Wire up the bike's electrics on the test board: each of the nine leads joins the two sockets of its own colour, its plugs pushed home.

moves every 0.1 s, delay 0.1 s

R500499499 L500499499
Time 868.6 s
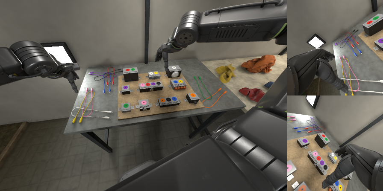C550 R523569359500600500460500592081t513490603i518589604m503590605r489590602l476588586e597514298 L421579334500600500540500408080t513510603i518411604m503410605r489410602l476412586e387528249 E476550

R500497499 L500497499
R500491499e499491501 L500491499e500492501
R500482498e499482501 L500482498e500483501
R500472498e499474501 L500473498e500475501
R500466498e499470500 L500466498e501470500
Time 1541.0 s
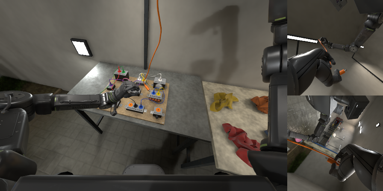C551 R513489335419533548448495415001t515529590i515548591m505537552r491536547l482535543e587531300 L497584328598509519488598514008t514475590i515446591m506463563r492466556l482467550e398567292 E500550

L520500511
R500500498 L516500509500500500500
L512499507
L509499504
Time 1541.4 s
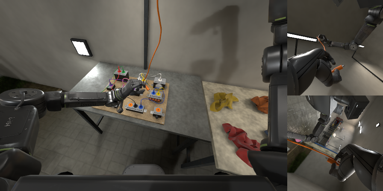C551 R513489335419533548448495415001t515529590i515548591m505537552r491536547l482535543e587531299 L504584331598509519488598514008t514475590i515446591m506463563r492466556l482467550e403568295 E500550

L505500502
L503500500
hold
hold
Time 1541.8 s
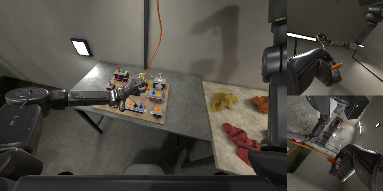C551 R513489335419533548448495415001t515529590i515548591m505537552r491536547l482535543e587531300 L506584333598509519488598513008t514475590i515446591m506463563r492466556l482467550e404569296 E500550

hold
hold
hold
Lt500495500i500504500
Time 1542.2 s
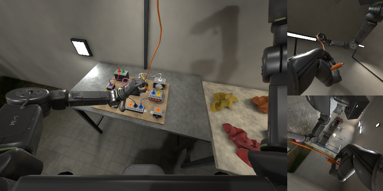C551 R513489335419533548448495415001t515529590i515548591m505537552r491536547l482535543e587531300 L506584333598509519488598513008t514475590i515446591m506463563r492466556l482467550e404569296 E500550

hold
Li500504500
Li500505500
Lt500501499i500503499
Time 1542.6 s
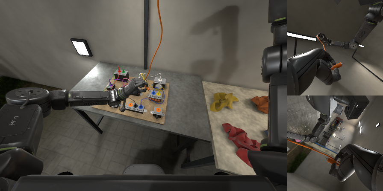C551 R513489335419533548448495415001t515529590i515548591m505537552r491536547l482535543e587531300 L506584333598509519488598513002t514471590i515449592m506463563r492466556l482467550e404569296 E500550

Lt501494496i502508495m500500497r500500498l500500498
Lt502487492i503512491
Lt502486492i503512492r500500497l501500498
Lt502485492i503514492m500500497l501499498
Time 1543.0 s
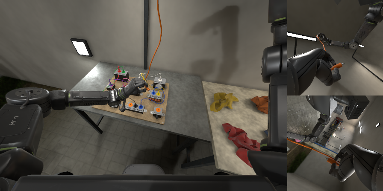C551 R513489335419533548448495415001t515529590i515548591m505537552r491536547l482535543e587531300 L506584333598509519488598513001t515471589i515452590m506463560r492466554l482467549e404569296 E500550

Lr500500498
L500499499m500500497r500500498l500500498
Lm500500497r500500498l500500498
hold
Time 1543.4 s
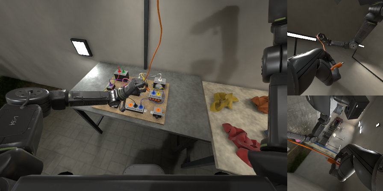C551 R513489335419533548448495415001t515529590i515548591m505537552r491536547l482535543e587531300 L506584333598509519488598513000t515470589i515452591m506463557r492466552l482467546e404569296 E500550

Lt502485492m500500498r500500498l500500498
L500498499m500500498r500500498
L500497499
L500495499
L500494498m500499499r500499499l500499499
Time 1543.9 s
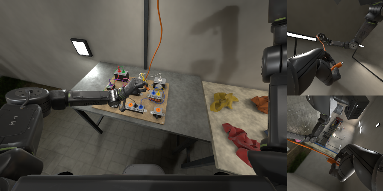C551 R513489335419533548448495415001t515529590i515548591m505537552r491536547l482535543e587531300 L506584333598509519488598513000t515470590i515452591m506463554r492466549l482467544e404568296 E500550

L500494498
L500494498
hold
L500497499r499499499l500499499
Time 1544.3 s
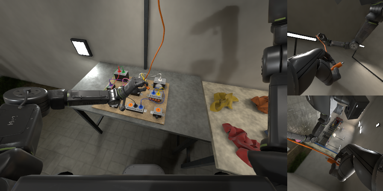C551 R513489335419533548448495415001t515529590i515548591m505537552r491536547l482535543e587531300 L506582333598509519488598513001t515470590i515452591m506462553r492466548l482466543e403568296 E500550

hold
hold
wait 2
R507499500e504497497
R515500502e509495494
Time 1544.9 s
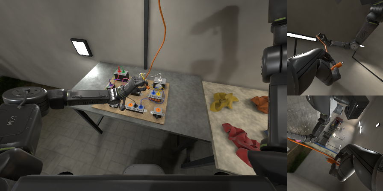C551 R513489335419533548448495415001t515529590i515548591m505537552r491536547l482535543e588531299 L506582333598509519488598513001t515470590i515452591m506462553r491465547l482465543e403568296 E500550

R524501505500501500500e517493487
R530504506500503500500e521494485
R535510506500505500500e525501484 L500499499
R537516506500508500500e528510483
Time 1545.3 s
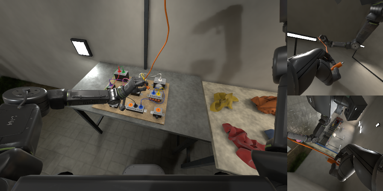C551 R521490337420533549446495416001t515529590i515548591m505537552r491536547l482535543e594530295 L506582333598509519488598513001t515470590i515452591m506462553r491465547l482465543e403568296 E500550

R537525506500512499500 L498501498502499502500
R535532506500515499500 L496503498505498503500
R529541504500517499500 L493507497509496506500
R522547501500518500500 L490510496511494508500e492494495
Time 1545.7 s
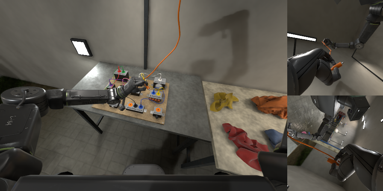C551 R533498340427533560435495424001t515529590i515548591m505537552r491536547l482535543e606537287 L505582332597511521486598516001t515470590i515452591m506462553r491465547l482465543e402567295 E500550

R514552499500518500500 L486515496514492511500
R509553497500518500500e533525462 L483519495516492512500
R506554496500517499500 L479523495517491514500
R504555496500517499500 L477525495517491514500
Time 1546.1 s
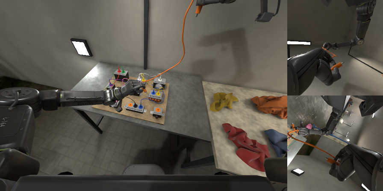C551 R539515341441533574421495439001t515529590i515548591m505537552r491536547l482535543e617546275 L500588332593518532472591530001t515470590i515452591m506462553r491465547l482465543e397565292 E500550

R502556497500516499500 L476527494516491515500
R500556497500516500500 L475529495516491515500
R499556497500515500500 L474530495516491516500
R499555496500515500500 L474531496516490516500t501486492i503515490r500499499
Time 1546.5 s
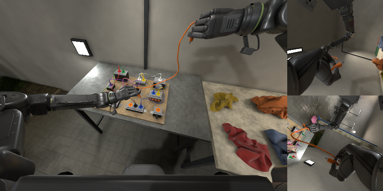C551 R540534341457533584411495455001t515529590i515548591m505537552r491536547l482535543e623551265 L493597331585526545454578542001t515470590i515452591m506462553r491465547l482465543e391565286 E500550

R499555496499515499500 L474532496515490516500e486498484
R498555495499515499500 L475532497515491517500e487500484
R497555495500515499500 L475532498515491517500e489501485
R497556495500515500500 L476532499514491518500
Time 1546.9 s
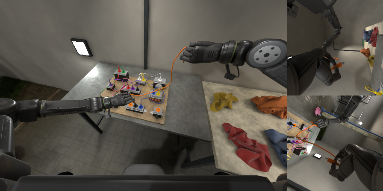C551 R540553341472534590404496472001t515529590i515548591m505537552r491536547l482535543e626554258 L484608331574531559436560548001t515470590i516452591m506462553r491464547l482465542e386565280 E500550

R496555495500515500500 L477532500514490518500
R496555495500514500500 L479532502513490518500
R496554496500514500500 L481531505513491518500
R496554497501515500500 L484530508513491518500
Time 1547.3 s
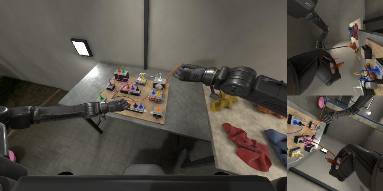C551 R540572340488534593401496488001t515529590i515548591m505537552r491536547l482535543e626559256 L476619332560534572421538548001t515470590i516452591m506462553r491464547l482465542e384568276 E500550

R497554498501515500500 L488530513512491519500
R497554497501515500500 L493529518512490519500
R498554497501514500500e489539505 L499525524510491517500
R498554497501513500500e488539504 L504522528509492515500
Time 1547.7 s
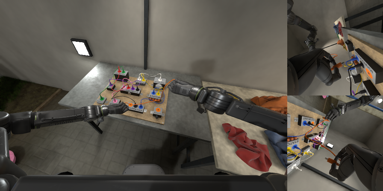C551 R539590339503534594400496505001t515529590i515548591m505537552r491536547l482535543e624571258 L472629337545534583411514543001t515470590i516452591m506462553r491464547l482465542e385573274 E500550

R498551498500511500500 L508516529506494511500
R498548498500509500500 L510512528504496508500
R499542498500507500500 L510508523e516507517
R499537498 L508505518e514503516
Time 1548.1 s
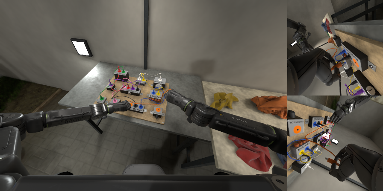C551 R539607339515534593402496517001t515529590i515548591m505537552r491536547l482535543e620582258 L474634347535533588407499538001t515470590i516452591m506462553r491464547l482465542e390578279 E500550

R500530498 L507503514e512501514
R500523498 L505502510e510502511
R500514499 L503501506e506500507
R500507499 Le503500504
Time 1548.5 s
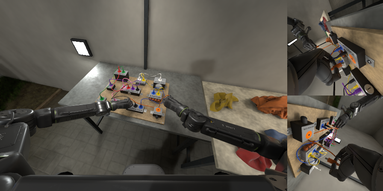C551 R539617339517533593402496520001t515529590i515548591m505537552r491536547l482535543e617588257 L476636352535533588407498537001t515470590i516452591m506462553r491464547l482465542e393579282 E500550

hold
hold
L500499499
hold
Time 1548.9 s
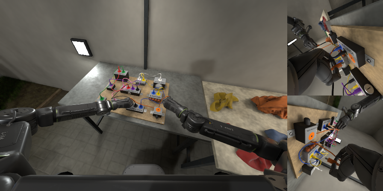C551 R539618339517534593402496520001t515529590i515548591m505537552r491536547l482535543e617588257 L476636353534533588407498537001t515470590i516452591m506462553r491464547l482465542e393578283 E500550

hold
hold
R500499500
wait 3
L501504500500502497500
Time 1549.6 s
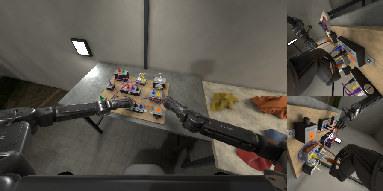C551 R539618339517534593402496520001t515529590i515548591m505537552r491536547l482535543e617588257 L476636353534533588407498537001t515470590i516452591m506462553r491464547l482465542e393578283 E500550

Rt501516490i503487492 L500508500499504495500
R500499499 L500511500499506493500
L499512500499507494500
L500511499499506495500
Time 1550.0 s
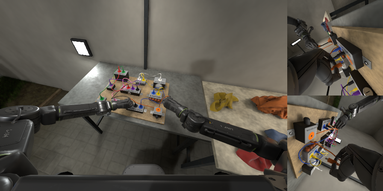C551 R539618339517534593402496520000t515530590i515548591m505537552r491536547l482535543e617588257 L477639353541531585409505542001t515470590i516452591m506462553r491464547l482465542e395578286 E500550

L500508499
L500505499
hold
hold
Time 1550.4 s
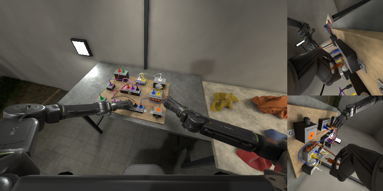C551 R539618339517534593402496520000t515530590i515548591m505537552r491536547l482535543e617588257 L477641353545531584411507545001t515470590i516452591m506462553r491464547l482465542e397579287 E500550

L500499499
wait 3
L500500499
L500501499
L500503499
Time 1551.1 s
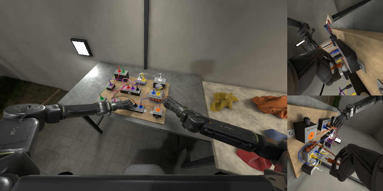C551 R539618339517534593402496520000t515530590i515548591m505537552r491536547l482535543e617588257 L477641353545531584411507545001t515470590i516452591m506462553r491464547l482465542e397579287 E500550

L500504499
L500505499
L500505498
L500505498
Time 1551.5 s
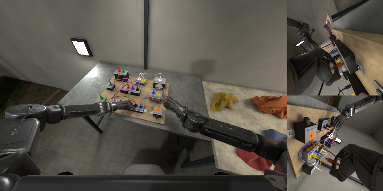C551 R539618339517534593402496520000t515530590i515548591m505537552r491536547l482535543e617588257 L477643353545531584411507545001t515470590i516452591m506462553r491464547l482465542e398580287 E500550

L499506498t503486493i503515489e504501503
L499505499
hold
hold
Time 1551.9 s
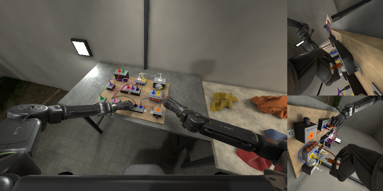C551 R539618339517533593402496520000t515530590i515548591m505537552r491536547l482535543e617588257 L477644353545531584411507545001t513470590i515452591m506462553r491464547l482465542e399580288 E500550

hold
hold
hold
L500503499t504483491i504517487
L500504499t506477485i506522481
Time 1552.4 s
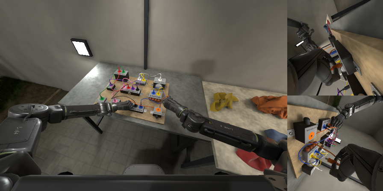C551 R539618339517534593402496520000t515530590i515548591m505537552r491536547l482535543e617588257 L477644353545531584411507545001t514470590i515452591m506462553r491464547l482465542e399580288 E500550

L499505499t506477484
L499507500t506475484i506523480
L499509500
L498510499t506476484
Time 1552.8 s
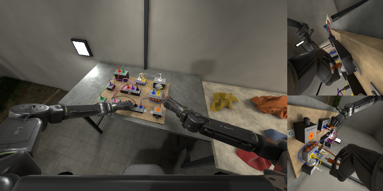C551 R539618339517533593402496520000t515530590i515548591m505537552r491536547l482535543e617588258 L477645354545531584411507545000t513469590i515451591m506462553r491464547l482465542e399580289 E500550

hold
L498508499t506477482
hold
hold
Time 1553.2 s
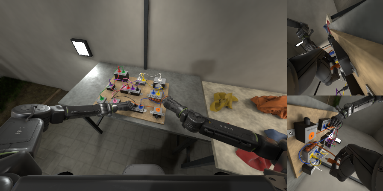C551 R539618339517534593402496520000t515530590i515548591m505537552r491536547l482535543e617588257 L476646354545531584411508545000t512469589i515451591m506462553r491464547l482465542e399581289 E500550

hold
L499501499t505480486i505522484m500500499
L500499499t505484490i504518488
L500497499t504489493i503514492
L500496499t503492495i502511494
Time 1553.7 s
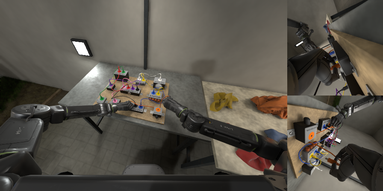C551 R539618339517534593402496520000t515530590i515548591m505537552r491536547l482535543e617588257 L477645353545531584411507545000t513469590i515451592m506462552r491464547l482465542e399581288 E500550

L500495499t502494497i502509496
L500494500t501495497i501508496
Lt501495498i501506497
Lt500496498
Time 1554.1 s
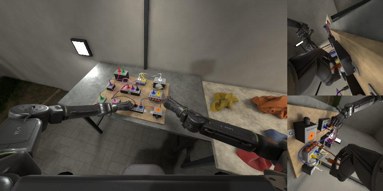C551 R539618339517534593402496520000t515530590i515548591m505537552r491536547l482535543e617588257 L477645353545531584411507545001t515470590i515452592m506462552r491464547l482465542e399580288 E500550

Lm500500501
Lt499496498i501505498r500500501l500500501
Li501504498
Lt498497498m500500501
R498498499500499500500 Lt499498499i500502499
R495496499499497500500 Lt500500501i500501500m500500499r500500499l500500499
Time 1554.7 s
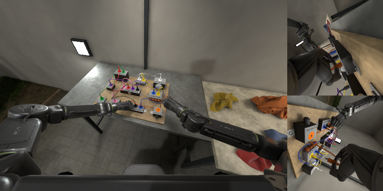C551 R539618339517534593402496520000t515530590i515548591m505537552r491536547l482535543e617588257 L477644353545531584411507545001t515471590i516451592m506462553r491464548l481465543e398580288 E500550

R488500500498493501500 L497497495t501501500i500499500m500500499
R480509502497489501500 L492495489t500502500i500499500
R473519503496486501500 L485492480t500502499i500498499
R470527503495485500500 L478487472t499503500i499497500m500500501l500500501
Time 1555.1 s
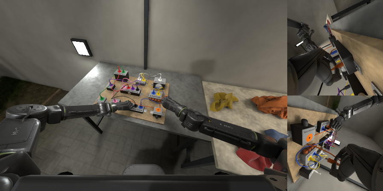C551 R535619340509536593401495512000t515530590i515548591m505537552r491536547l482535543e616588260 L475643351545531584411507545003t516472590i515450592m506462553r491464547l481465542e395579285 E500550

R473529502495487500500 L472479466499499501500t499508502i499491500m500501504r500502502l501501503
R480528501496489500500 L467470463498497501500t498513501i498487500m500502506r500502505l501502505
R489524500 L464461464498496502500t498516502i498484500m500501506r500501504l501503504
R495519499499496500500 L463454469498495502500t498512500m500500505r500500503l501501504
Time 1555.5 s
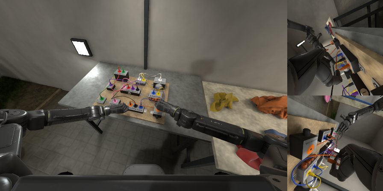C551 R526628341496540591400496497000t515530590i515548591m505537552r491536547l482535543e612592264 L466636341542533585410507543018t514482591i514439592m506464557r492466550l482466546e384572274 E500550

R498513498499498500500 L463449477497494503500t499506500m500499504r500500504l500500502
R500507499 L462446486496493503500l500500502
L461446496494491504500r500501502
L459447505493489504500r500500502
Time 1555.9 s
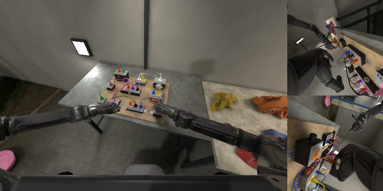C551 R525633341493541591400496495000t514530590i515548591m505537552r491536547l482535543e611594264 L453620334535537586407504536031t513491592i513431592m506463562r492466554l482467549e375559259 E500550

L460452512493487505500r500500501l501500501
L463459516493487505500e494484475
L470469515493488504500e496492483
L479478512494490503500
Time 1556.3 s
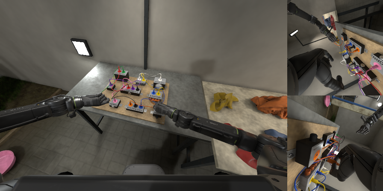C551 R525633341493541591400496495000t514530590i515548591m505537552r491536547l482535543e611594264 L440605338521546586403501523031t513491592i513431592m506463562r492466555l482467550e372552249 E500550

L487487507496492502500
hold
L498497500
hold
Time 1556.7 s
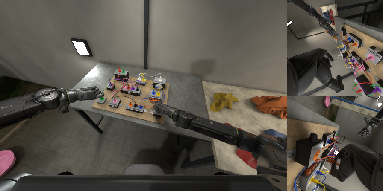C551 R525633341494541591400496495000t514530590i515548591m505537552r491536547l482535543e611594264 L435601340513550586401500515031t513491592i513431592m506463562r492466555l482467550e372552248 E500550

hold
hold
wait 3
Rt503515491i503486492 L502499498
hold
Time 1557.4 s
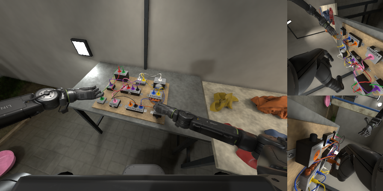C551 R525633341494541591400496495000t515530590i515548591m505537552r491536547l482535543e611594264 L435601341513550586401500515031t513491592i513431592m506463562r492466555l482467550e372552248 E500550

hold
hold
R502503498502499501500
R503507497503499501500
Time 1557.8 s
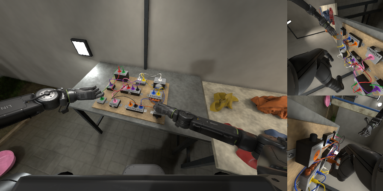C551 R525633341493541591400495495000t515530590i515548591m505537552r491536547l482535543e611594263 L435601340513550586401500515031t513491592i513431592m506463562r492466555l482467550e372551248 E500550

R503511496504499502500
R502512496504499501500
R502511497503499501500
R502509498
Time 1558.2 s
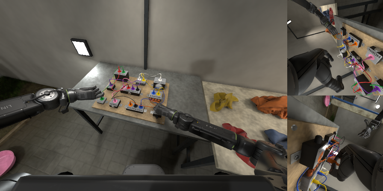C551 R526637340491537592400494493000t515530590i515548591m505537552r491536547l482535543e609599259 L435601340513550586401500515031t513491592i513431592m506463562r492466555l482467550e372551248 E500550

hold
hold
hold
hold
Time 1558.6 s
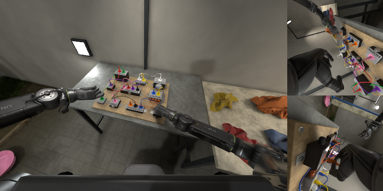C551 R526638340491537593400494493000t515530590i515548591m505537552r491536547l482535543e609600257 L435601340513550586401500515031t513491592i513431592m506463562r492466555l482467550e372551248 E500550

R500500500
R500501501
R500503501
R500504500
R500504498
R501504496
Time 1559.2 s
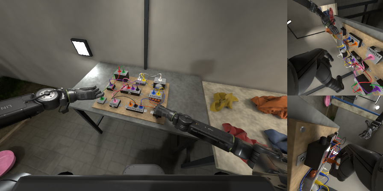C551 R526639340491537593400494493000t515530590i515548591m505537552r491536547l482535543e608601257 L435601340513550586401500515031t513491592i513431592m506463562r492466555l482467550e372551248 E500550

R501505497
R501507498
hold
hold
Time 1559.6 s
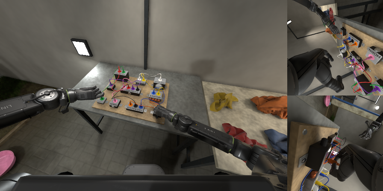C551 R526640340491536593400494493000t514530590i515548592m505537552r491536547l482535543e608602257 L436601341513550586401500515031t513491592i513431592m506463562r492466555l482467550e372551249 E500550

hold
hold
R501504500t504521486i505480485
Rt505523483i506478482
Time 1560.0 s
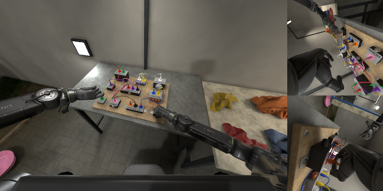C551 R526641340491536593400494493000t514530590i515548592m505537552r491536547l482535543e608602257 L436601341513550586401500515031t513491592i513431592m506463562r492466555l482467550e372551249 E500550

R501506501t505525482i506476481
R502507501
R502509501i506476480 L501499500
R503509501
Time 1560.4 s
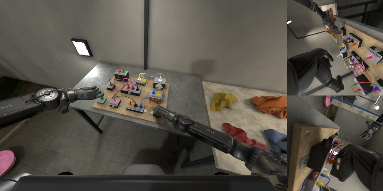C551 R526641340491536593400494493000t512531589i515548592m505537552r491536547l482535543e607603257 L436601341513550586401500515031t513491592i513431592m506463562r492466555l482467550e372551249 E500550

R503509501
hold
hold
hold
